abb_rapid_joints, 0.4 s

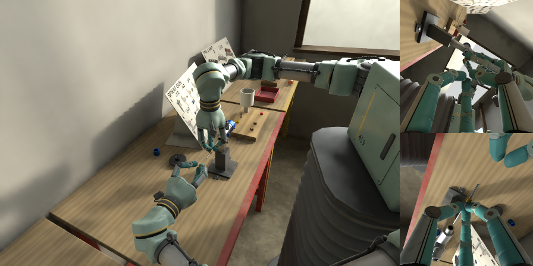R joints 87 29 -80 100 -134 123 -137, 498 -119 174, 0 0 -100, 97 -25 0, 1, tips 0 -14 146, 6 2 148, -6 2 148. L joints 60 26 -71 66 -48 81 -60, 519 -19 168, -26 -96 -1, 84 -23 50, 5, tips 0 14 143, 7 -4 142, -7 -4 142. Torso joints 408. Base. Camera 383 470 644, 20 -80 -57, -98 -21 -6
T_ROB_R: MoveAbsJ [86.9,29.0,-79.7,100.4,-134.1,122.9,-136.9], vmax, fine, tool0;
T_ROB_R: g_MoveTo 1.5;
T_ROB_R: Set_thumb [0.0,-13.6,146.4];
T_ROB_R: Set_index [6.4,2.0,148.1];
T_ROB_R: Set_middle [-5.6,2.1,148.0];
T_ROB_L: MoveAbsJ [59.7,25.9,-70.5,65.6,-48.0,81.4,-60.3], vmax, fine, tool0;
T_ROB_L: g_MoveTo 4.6;
T_ROB_L: Set_thumb [0.0,14.3,143.4];
T_ROB_L: Set_index [7.2,-4.2,142.4];
T_ROB_L: Set_middle [-7.2,-4.2,142.4];
Set_torso [407.7];
Set_base [0.0,0.0,0.0];

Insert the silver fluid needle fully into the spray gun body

T_ROB_R: MoveAbsJ [86.7,29.1,-79.7,100.3,-134.1,122.7,-136.9], vmax, fine, tool0;
T_ROB_R: g_MoveTo 0.0;
T_ROB_R: Set_thumb [0.0,-9.7,144.8];
T_ROB_R: Set_index [-1.5,-0.9,143.9];
T_ROB_R: Set_middle [2.1,-1.3,143.8];
T_ROB_L: MoveAbsJ [59.7,26.0,-70.6,65.7,-48.0,81.4,-60.1], vmax, fine, tool0;
T_ROB_L: g_MoveTo 18.5;
T_ROB_L: Set_thumb [0.0,18.0,146.2];
T_ROB_L: Set_index [14.4,-8.5,146.5];
T_ROB_L: Set_middle [-14.4,-8.5,146.5];
